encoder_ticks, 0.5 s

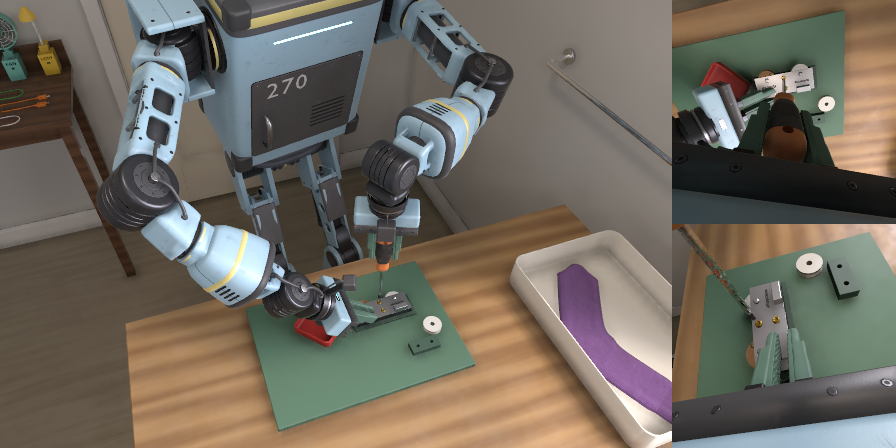R joints 97 33 -129 86 2 16 -112, 489 -89 46, 15 75 -65, 98 -20 0, 10. L joints 96 2 -86 77 -100 92 -141, 471 -49 197, -1 1 -100, 58 82 0, 32. Torso joints 481. Base. Camera 993 -451 942, -61 35 -72, 51 86 -1
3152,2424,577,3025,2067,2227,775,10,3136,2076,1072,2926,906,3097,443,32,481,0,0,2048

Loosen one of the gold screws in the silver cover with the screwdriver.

3152,2424,577,3025,2067,2226,776,0,3127,2074,1066,2918,900,3088,439,0,481,0,0,2048
